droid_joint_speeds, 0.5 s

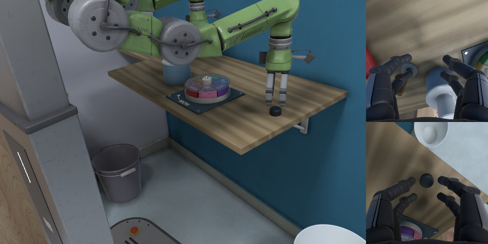R joints 20 -27 81 47 135 127 -91, 448 -328 56, 0 0 -100, -90 -44 0, 41, tips 18 -28 147, 18 28 147, -18 28 146, -18 -29 146. L joints -10 17 60 23 137 124 -157, 600 103 100, 0 0 -100, -57 -82 0, 57, tips 19 37 146, 18 -37 147, -18 -37 147, -18 36 147. Torso joints 735. Base. Camera -315 -739 463, 59 64 -49, 70 -71 -9

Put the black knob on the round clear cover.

[-0.01, 0.01, -0.05, 0.01, 0.03, -0.05, 0.03, 0.69, 0.000, 0.003, 0.000, 0.000, -0.004, 0.000, 0.000, -0.002, 0.000, 0.000, 0.002, 0.000, 0.00, 0.00, 0.00, 0.00, 0.00, 0.00, 0.00, 0.55, 0.000, 0.000, 0.000, 0.000, 0.000, 0.000, 0.000, 0.000, 0.000, 0.000, 0.000, 0.000, 0.000, 0.000, 0.000, 0.000]
